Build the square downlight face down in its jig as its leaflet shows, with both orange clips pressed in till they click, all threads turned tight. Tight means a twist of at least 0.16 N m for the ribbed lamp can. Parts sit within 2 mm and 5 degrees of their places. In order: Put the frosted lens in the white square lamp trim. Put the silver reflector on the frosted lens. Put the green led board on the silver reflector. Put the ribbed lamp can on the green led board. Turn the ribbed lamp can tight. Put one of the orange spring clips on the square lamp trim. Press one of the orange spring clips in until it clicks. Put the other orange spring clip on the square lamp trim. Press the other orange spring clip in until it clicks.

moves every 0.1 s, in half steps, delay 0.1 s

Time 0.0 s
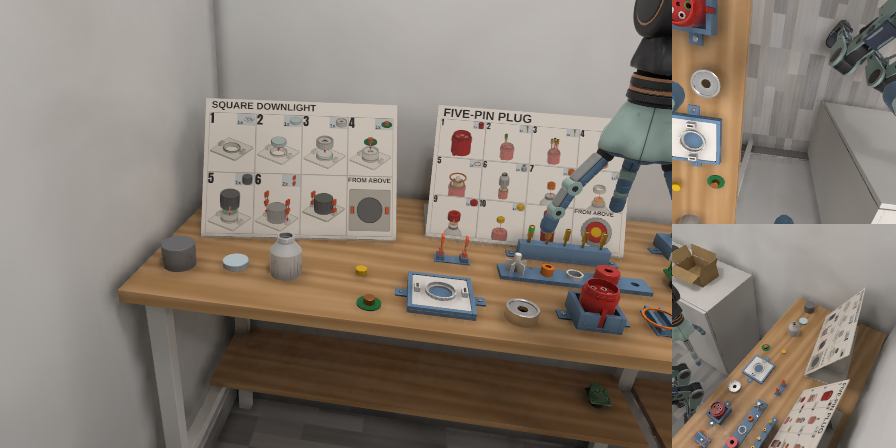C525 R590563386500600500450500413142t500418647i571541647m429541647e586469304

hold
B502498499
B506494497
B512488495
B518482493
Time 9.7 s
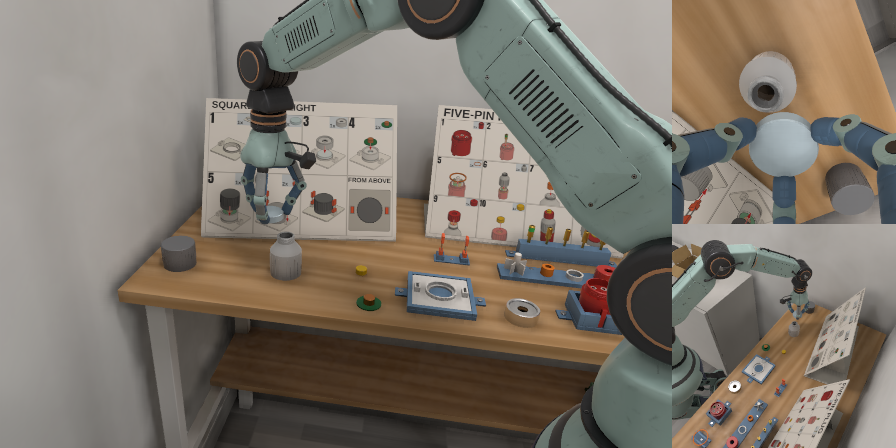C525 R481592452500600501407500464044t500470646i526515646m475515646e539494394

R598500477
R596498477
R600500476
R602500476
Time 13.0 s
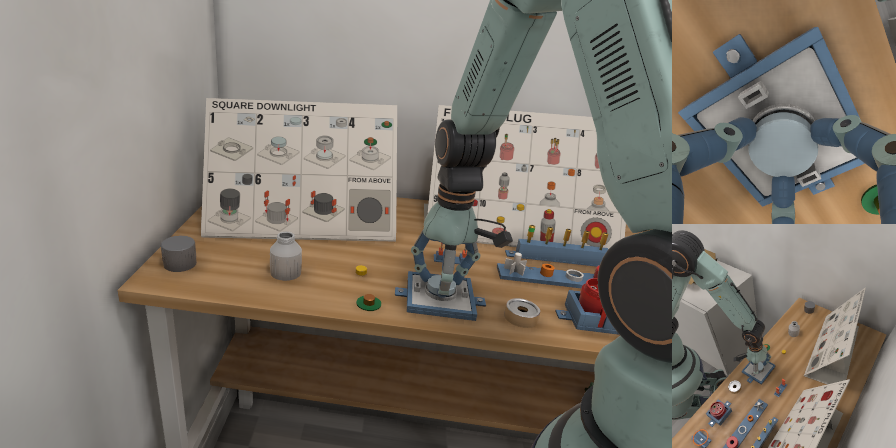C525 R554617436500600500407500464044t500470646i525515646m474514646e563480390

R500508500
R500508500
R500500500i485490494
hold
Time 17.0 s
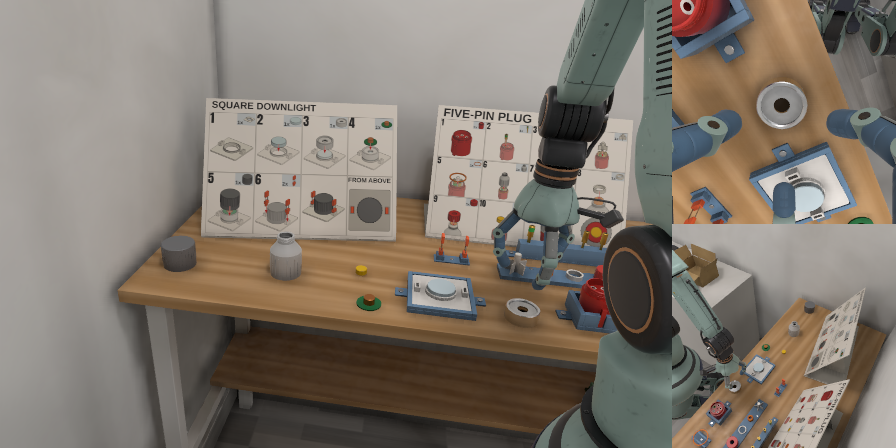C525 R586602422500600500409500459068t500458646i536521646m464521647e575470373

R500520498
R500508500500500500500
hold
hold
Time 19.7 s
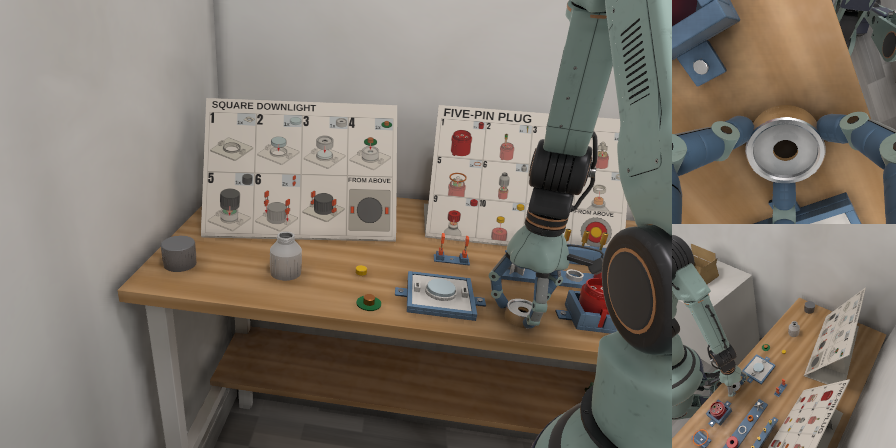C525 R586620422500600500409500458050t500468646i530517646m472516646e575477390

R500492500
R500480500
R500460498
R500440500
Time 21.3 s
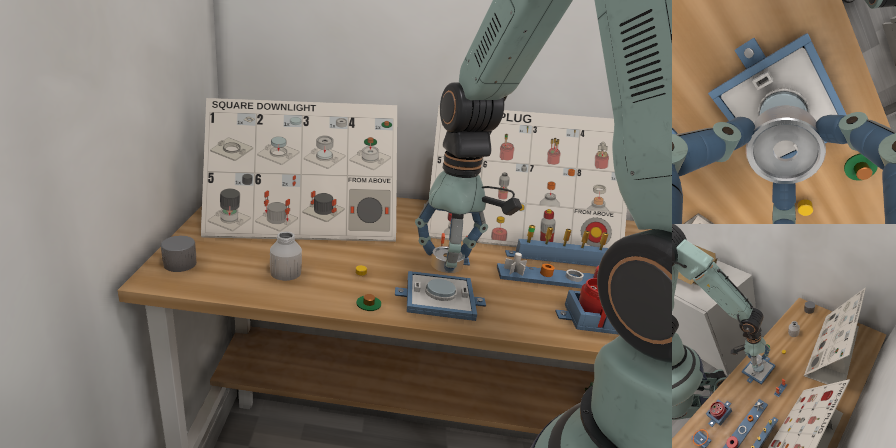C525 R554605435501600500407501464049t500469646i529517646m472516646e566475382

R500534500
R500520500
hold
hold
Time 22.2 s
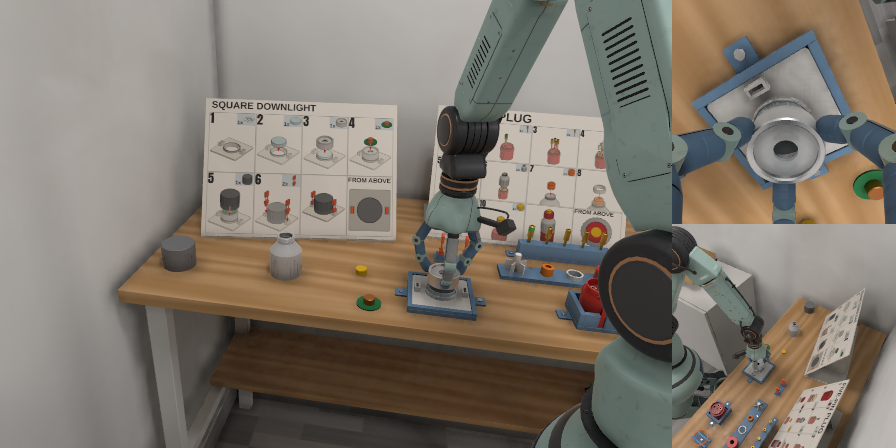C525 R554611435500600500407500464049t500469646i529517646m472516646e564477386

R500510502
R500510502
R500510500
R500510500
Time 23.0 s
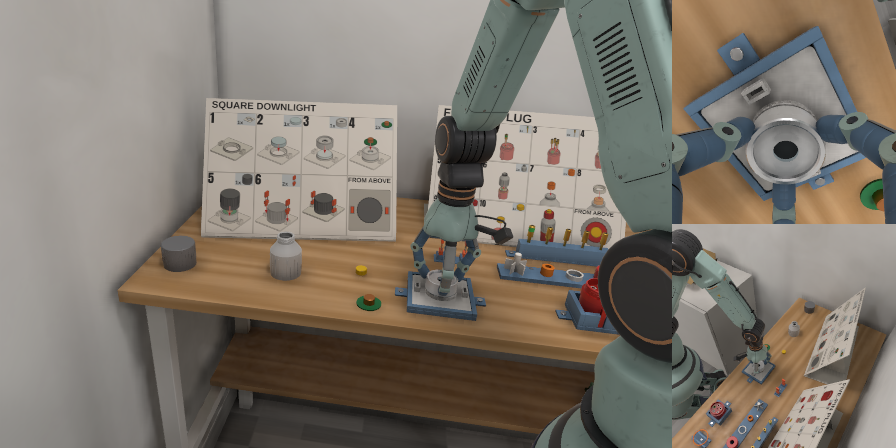C525 R554615436500600500407500464049t500469646i529517646m472516646e563479389

hold
hold
Rm516492494
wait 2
Rt500509497i487494496m512494496
Rt500503499i496498499m504498499
Rt500499500i501500500m499500500
Rt500497500i503501500m498501500
Rt500495500i504502500m496502500
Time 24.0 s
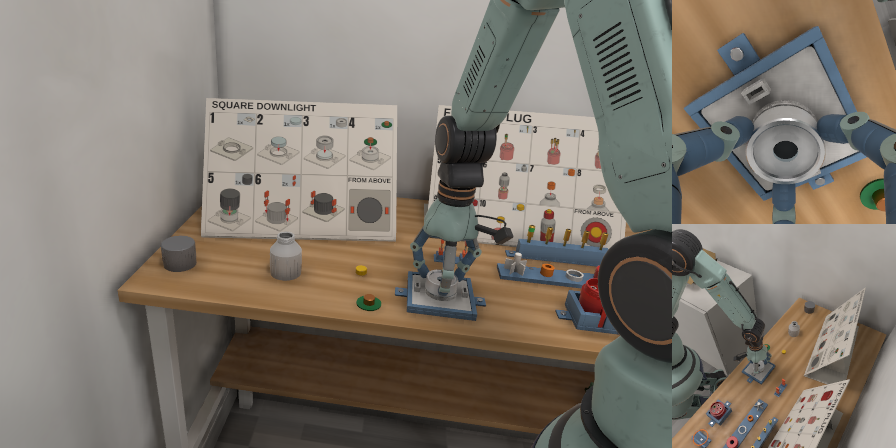C525 R554615436500600500407500464053t500467646i531517646m470517646e563479389

Rt500493500i505503500m495503500
Ri503502500
Rt500497500
hold
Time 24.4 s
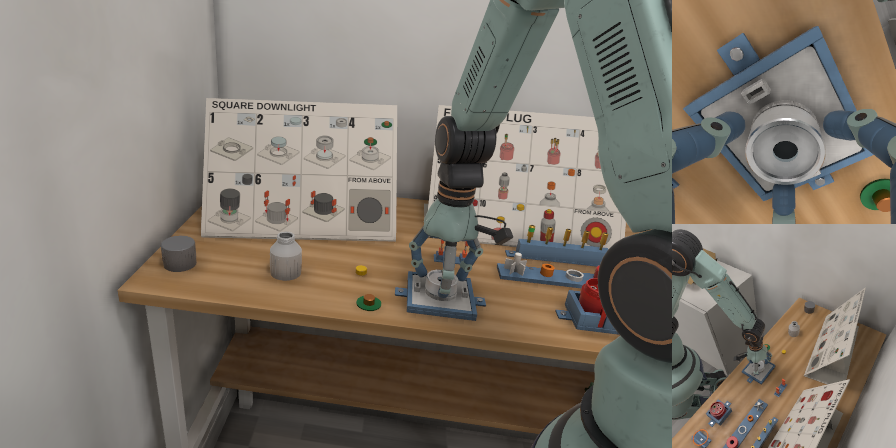C525 R554615436500600500407500464064t500460646i535520646m466520646e563479389

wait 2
R500498500
R500494500
R500488500
R500478500
R500460500
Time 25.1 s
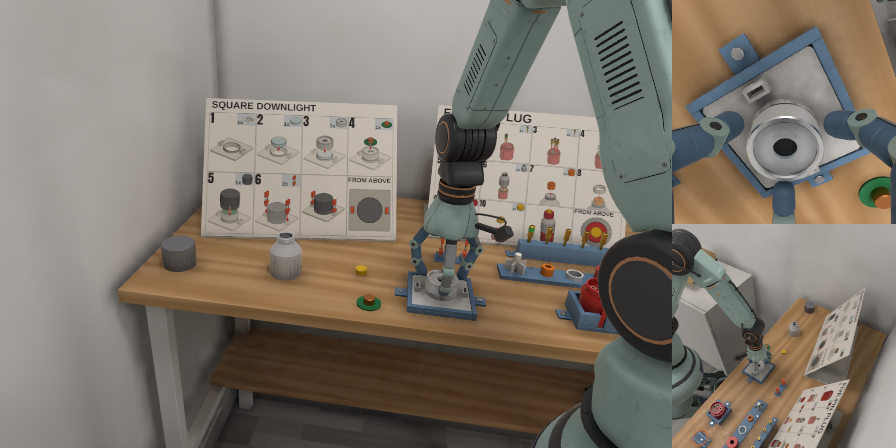C525 R554613436500600500407500464064t500460646i535520646m466520646e564478387

R496444499
R479428495
R457422490
R429440486
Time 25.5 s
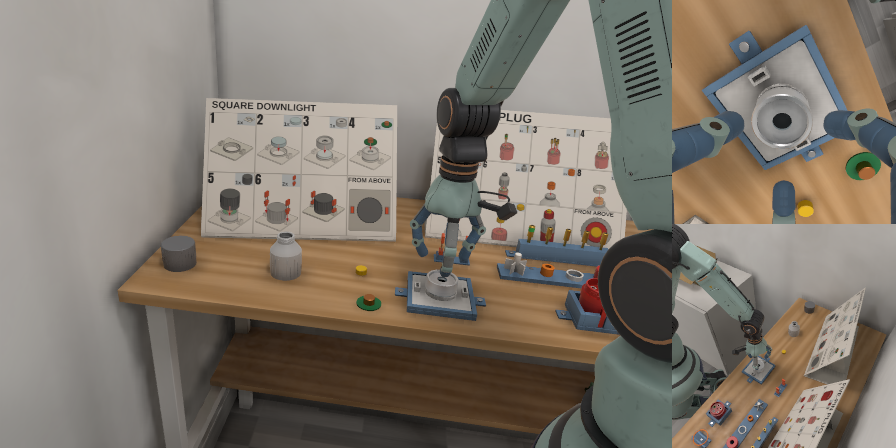C525 R551599435500600500407500464064t500460646i535520646m466520646e566473376

R408470481
R398496481
R402514482
R424536484
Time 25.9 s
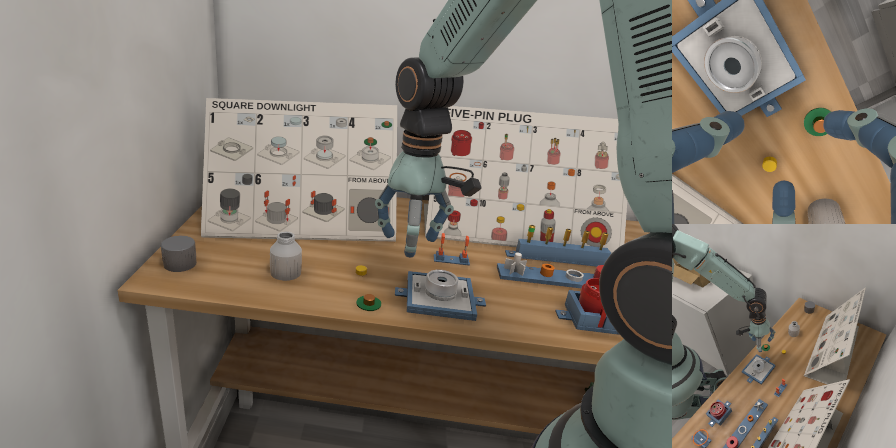C525 R531594431501600500407501464064t500460646i535520646m466520646e561474375

R447554488
R473558494
R492550498
R500532500
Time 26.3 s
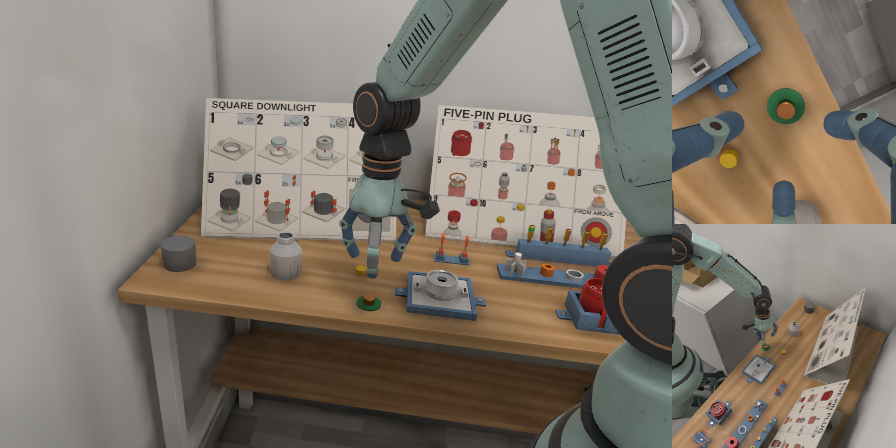C525 R521605429501600500407501464064t500460646i535520646m466520646e555478381

R500518500
hold
hold
hold
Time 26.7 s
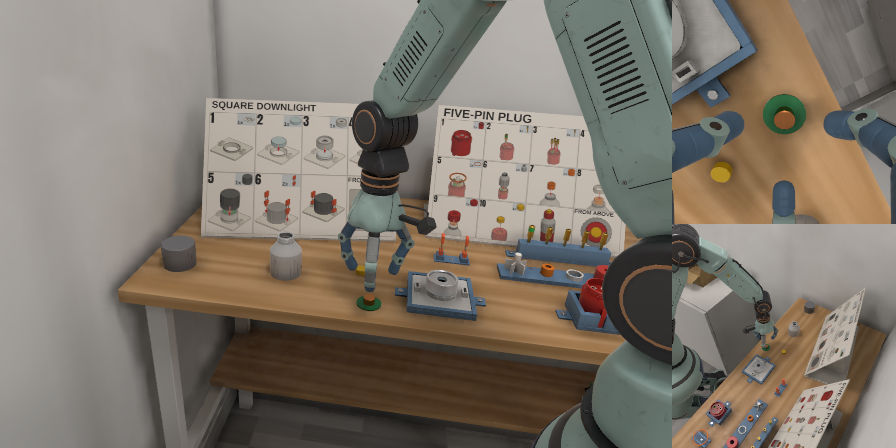C525 R521608429500600500407500464064t500460646i535520646m466520646e554479383

Rt500505500i495498500m505497500
Rt500511500i490495500m510494500
Rt500511500i490495500
Rt500510500i491494500m509495500
Rt500502499i497498499m504498499
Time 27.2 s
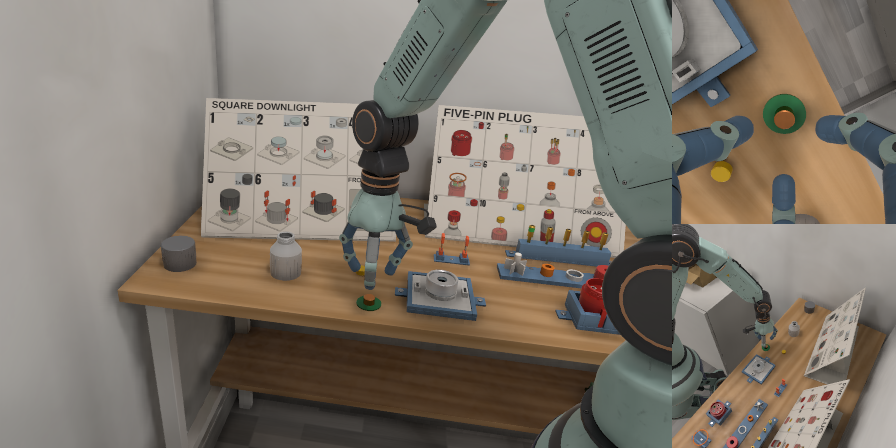C525 R521608429500600500407500464047t500469646i527516646m473515646e554479383

Rt500503500i498498500m503498500
Rt500503499i496498499m504498499
Rt500508498i490494497m510494497
Rt500500501i499500500m501499500
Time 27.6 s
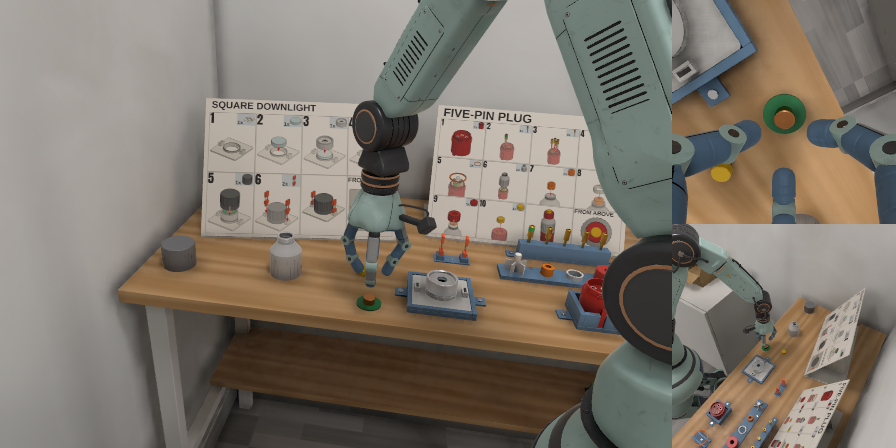C525 R521608429500600500407500464034t500475646i522513646m479512646e554479383

Rt500504499i495497498m506497498
R500502500t500497502i504502502m495503502
R500510500
R500522500
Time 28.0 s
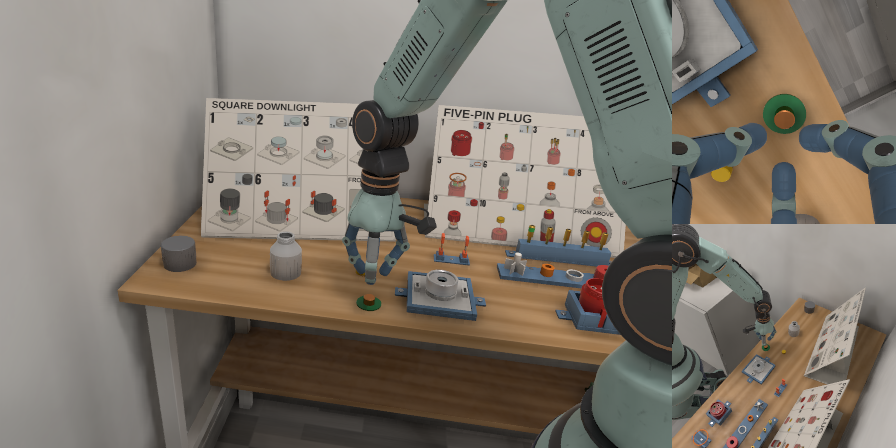C525 R521608429500600500407500464026t500478645i518510644m483510645e554479383

R500536498
R498544498
R498542500
R500532500
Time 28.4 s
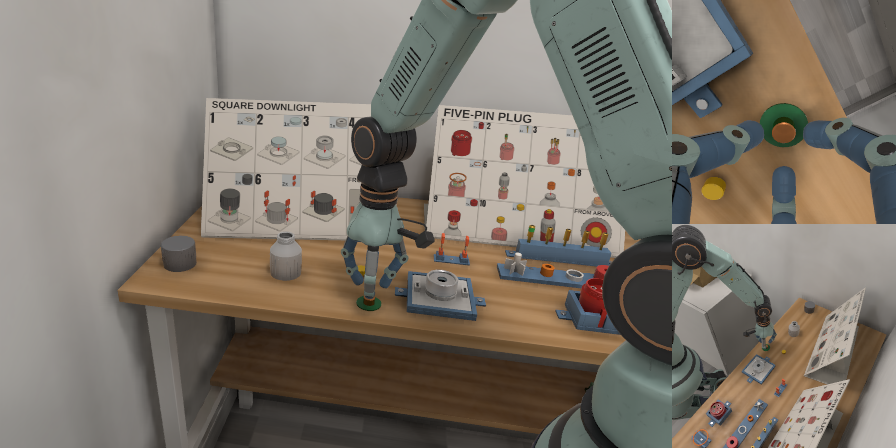C525 R521617428500600500407500464034t500475647i521512646m478512646e550484388

R500520500
R500510500
hold
hold
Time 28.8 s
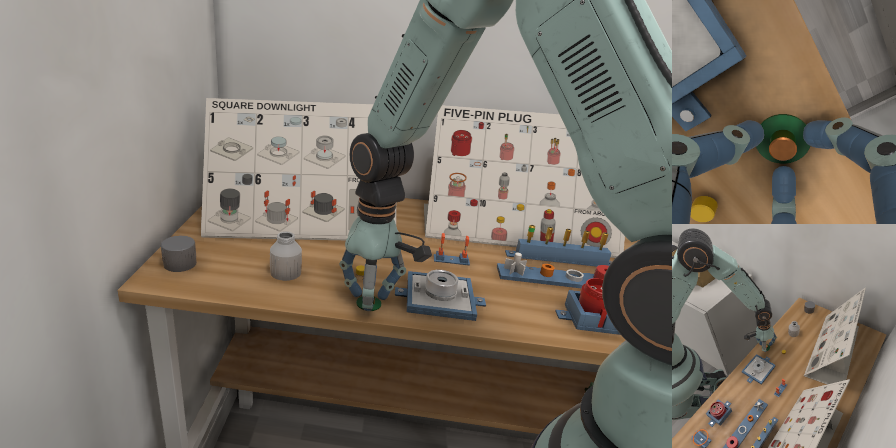C525 R521620429500600500407500464034t500475647i521512646m478512646e548485389

hold
Rt500505500i497498500m504498500
hold
Rt500506500i496498500m504498500
Rt500505500i496498500m504498500
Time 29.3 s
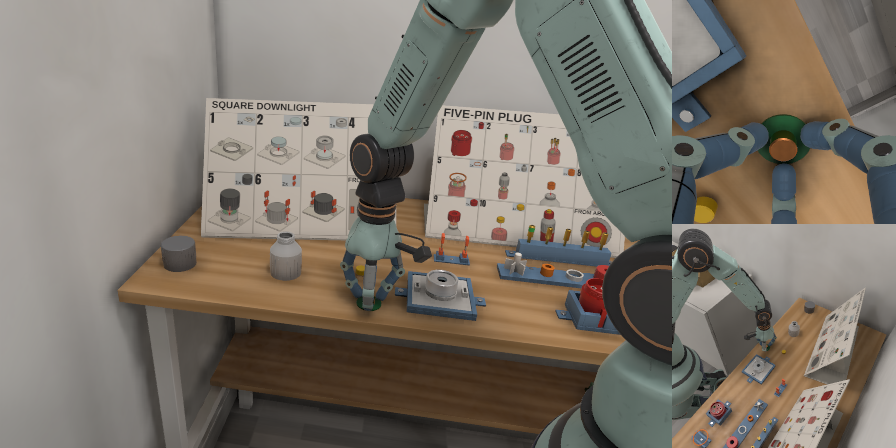C525 R521620429500600500407500464027t500479647i519511646m481511646e549485389

Rt500505500i496498500m504498500
Rt500505500i496498500m504498500
Rt500505500i496498500m504497500
Ri496498500m504497500
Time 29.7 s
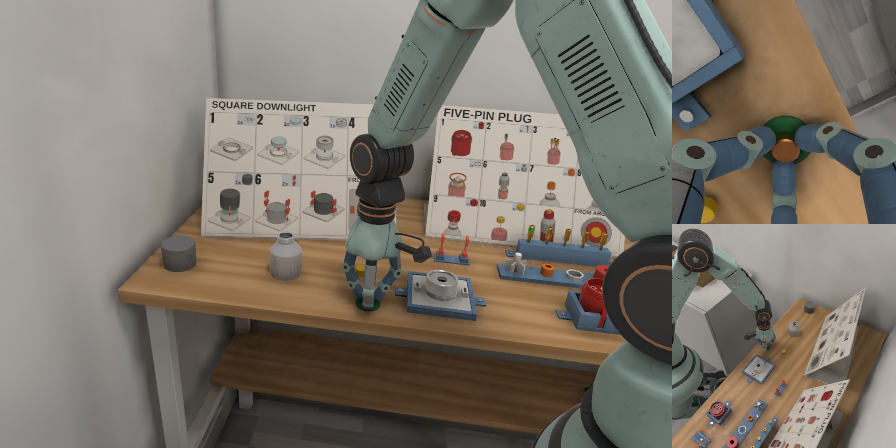C525 R521620429500600500407500464017t500485647i515509647m485509647e549485389

Rt500505497i495497497m506497497
Rt500509495i489494494m512493493
Rt500513492i484491490m516490489
hold
R500496500t500512494m515491491
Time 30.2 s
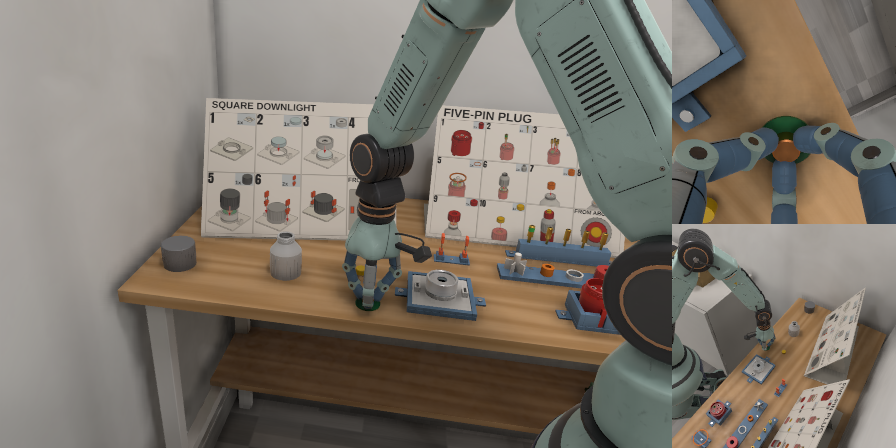C525 R521620429500600500407500464014t500487646i514508646m486508646e549485389

R500488500
R500472500
R500454500
R502434498
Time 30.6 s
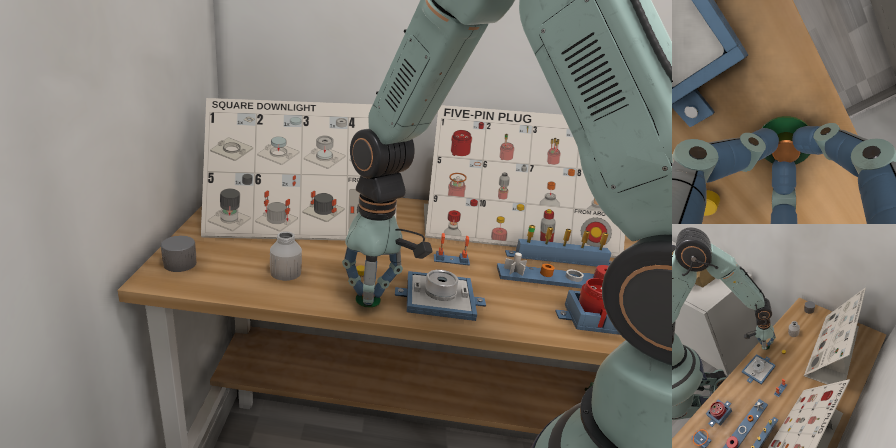C525 R521616429500600500407500464014t500487646i514508646m486508646e551482386

R504416501
R519410504
R541418507
R565440513
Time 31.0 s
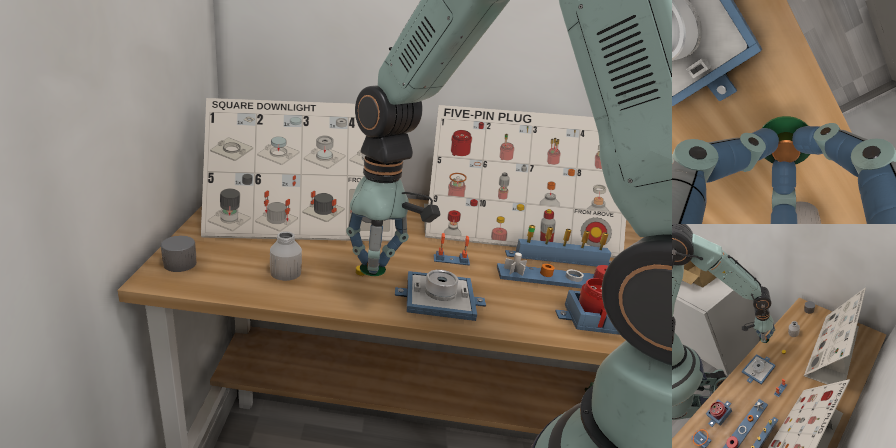C525 R523601429500600500407500464014t500487646i514508646m486508646e557476378

R584468517
R594492520
R592508519500500500500
R580526516
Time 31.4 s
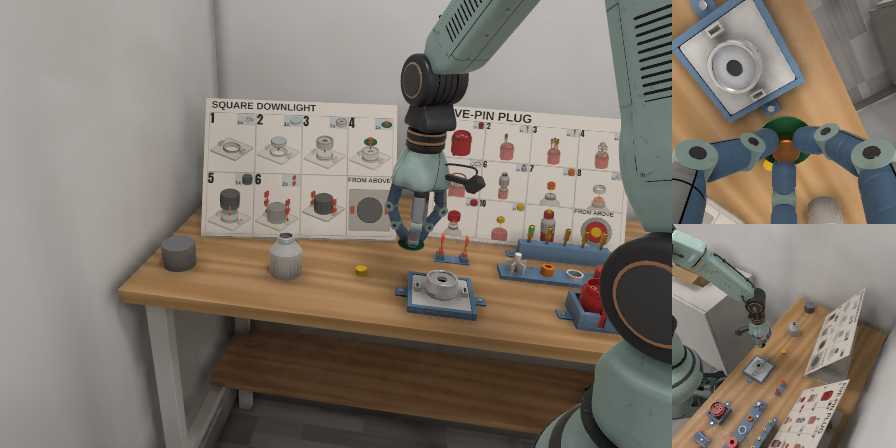C525 R542593433499600500407499464014t500487646i514508646m486508646e567471373

R561546512
R536556506
R516550504
R504538501
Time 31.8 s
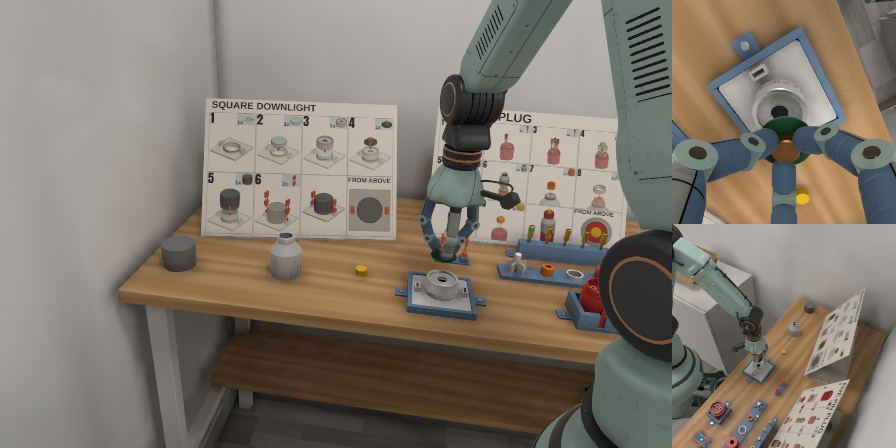C525 R554602435499600500407499464014t500487646i514508646m486508646e566474380

R500524500t500511494m516492491
R500510500
R500504498
hold
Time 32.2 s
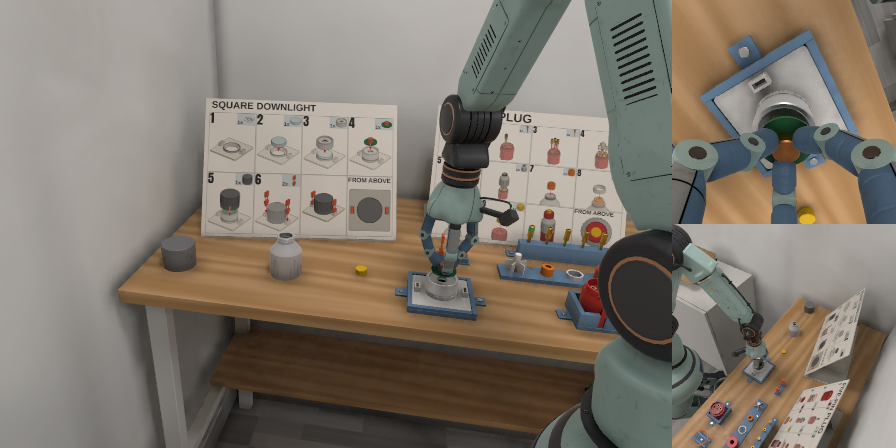C525 R554607435500600500407500464014t500487646i514508646m487508646e565475383

hold
hold
R500500502
R500504502
R502506502
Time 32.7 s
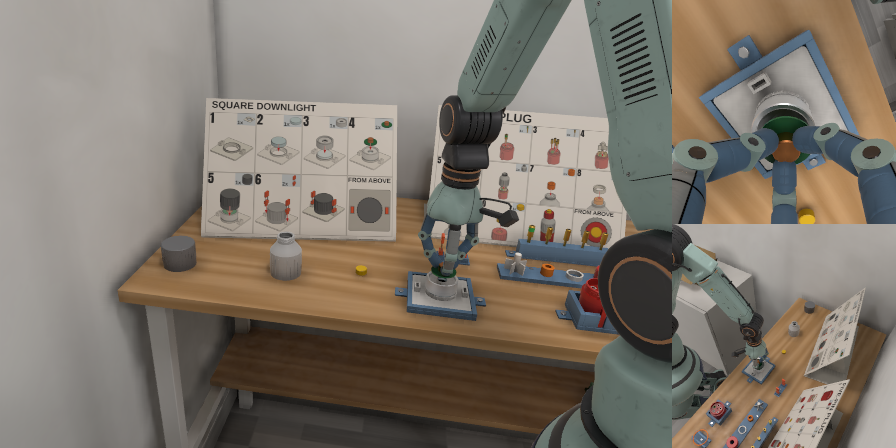C525 R554607435500600500407500464014t500487646i514508646m487508646e565475383

R502506502
R502508502
R500508500
R500508500
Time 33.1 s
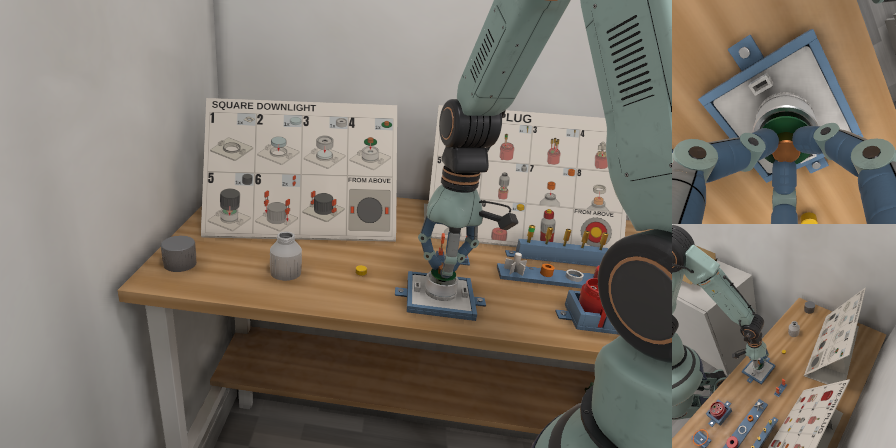C525 R554609436500600500407500464014t500487646i514508646m487508646e565476384

R500510500
R500512500
R500512500
R500508500
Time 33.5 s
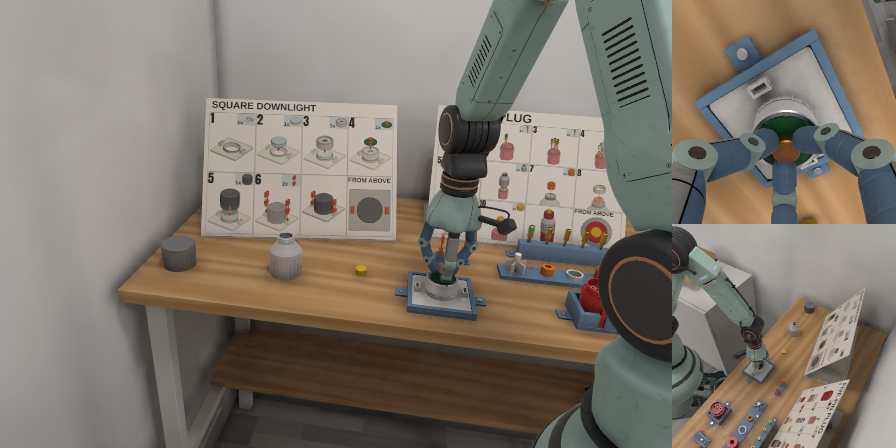C525 R554611436500600500407500464014t500487646i514508646m487508646e564477386

R500500500
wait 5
Rt500510495i486492492m514493492
Rt500504498i493496497m507497497
Rt500499500i501500500m499500500
R500500500t500497500i502501500m498501500
Rt500496500i504502500m496502500
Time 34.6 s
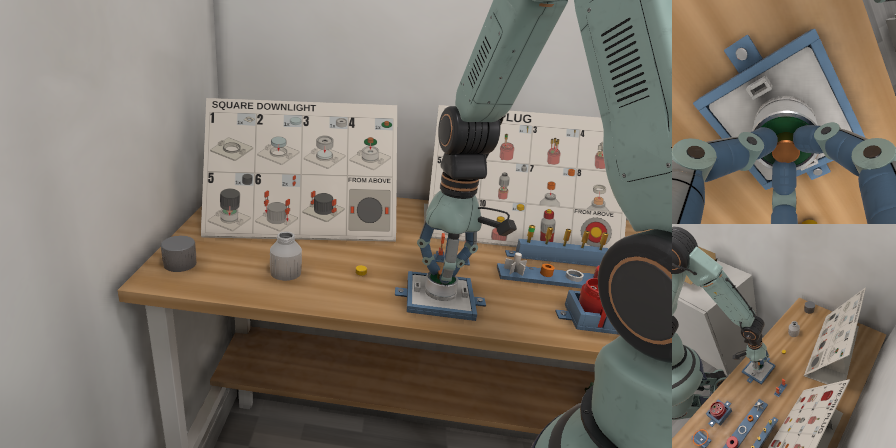C525 R554611436500600500407500464018t500485646i515508646m485509646e564477386

Rt500486500i511507500m489507500
Rt500475500i522513500m479512500
Rt500474500i521513500m479512500
Rt500478500i518511500m481511500
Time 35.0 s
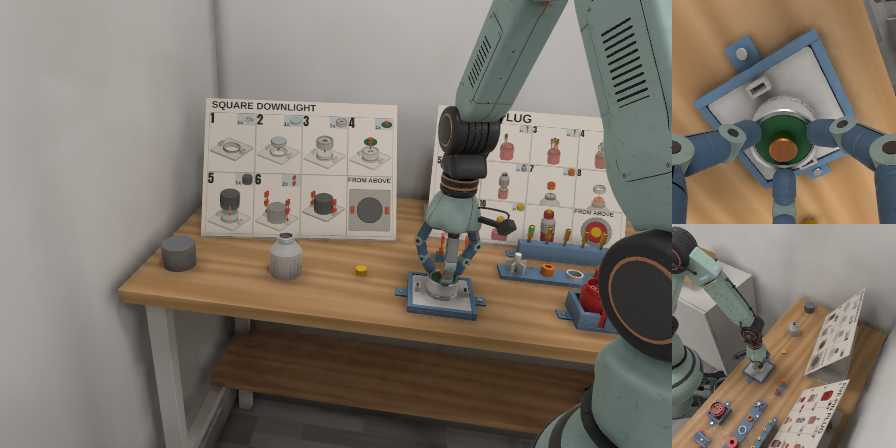C525 R554611436500600500407500464058t500462646i532518646m469518646e564477386

Rt500491500i508505500m491505500
Rt500498500i502501500m497502500
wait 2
R500498500
R500496500
